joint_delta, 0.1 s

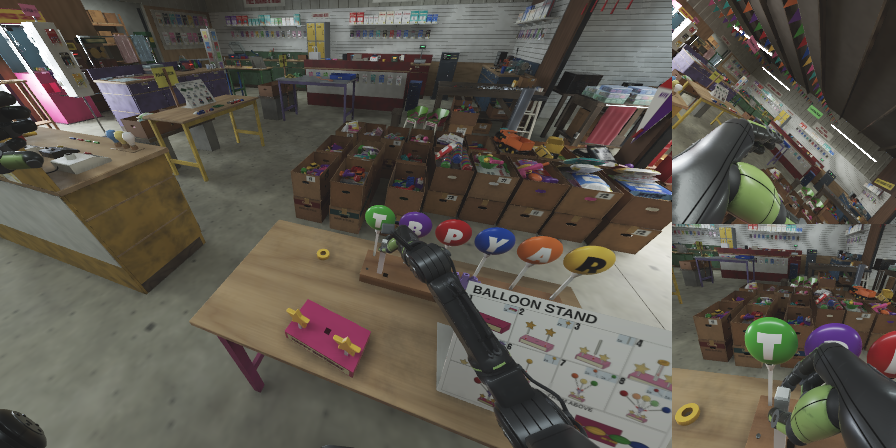R joints 30 17 -29 102 5 -65 69, 604 -97 224, 40 46 -79, 88 -42 20, 4, tips 15 34 124, 16 60 125, 7 45 63, -10 43 56, -22 42 51. L joints 16 46 61 142 72 -76 90, 332 367 622, 75 -66 5, -63 -73 -28, 96, tips 15 12 123, 21 -106 124, 4 -106 125, -13 -107 122, -28 -104 102. Torso joints 458. Base. Camera 108 8 698, 77 6 -63, 8 -100 0

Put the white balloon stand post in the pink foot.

R482466469574434413539497t501511497i501491497m500500500r500501500l501499500 L501502498500499500502500 B500500500
